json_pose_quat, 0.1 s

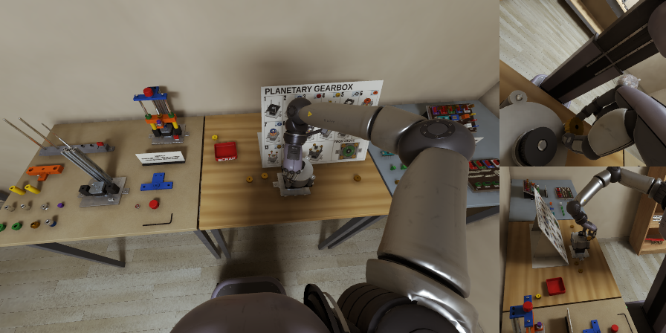R 436 -160 128, 1 0 -100, -97 23 -1, 12, tips 13 22 104, 12 56 105, 6 37 54, -8 34 49. Base. Camera 122 -6 669, 55 -4 -83, -7 -100 0
{"arm": {"position": [0.436, -0.160, 0.128], "rotation": [0.002, -0.622, 0.783, -0.003], "gripper": 0.012, "thumb": [0.013, 0.022, 0.104], "index": [0.012, 0.056, 0.105], "middle": [0.006, 0.037, 0.054], "ring": [-0.008, 0.034, 0.049]}, "base": [0.000, 0.000, 0.000]}

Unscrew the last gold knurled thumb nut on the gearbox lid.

{"arm": {"position": [0.437, -0.160, 0.128], "rotation": [-0.003, -0.848, 0.530, -0.002], "gripper": 0.000, "thumb": [0.012, 0.027, 0.103], "index": [0.014, 0.050, 0.104], "middle": [0.005, 0.037, 0.055], "ring": [-0.008, 0.035, 0.048]}}
